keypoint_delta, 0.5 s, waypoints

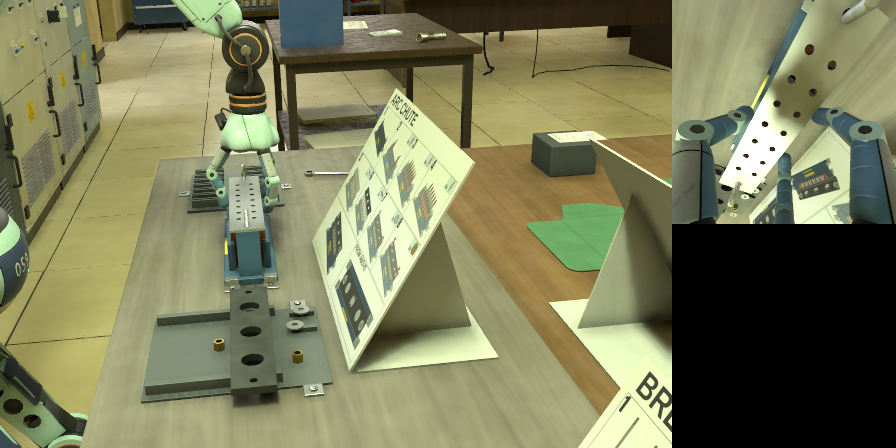R -154 435 1216, -2 100 -1, 99 3 14, 72, tips 0 -47 147, 37 22 147, -37 22 147. Base. Camera 530, -1 37 93, 100 3 0

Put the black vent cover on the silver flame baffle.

R498487501490500497515499500t500496499i507503500m493503500 B500500500
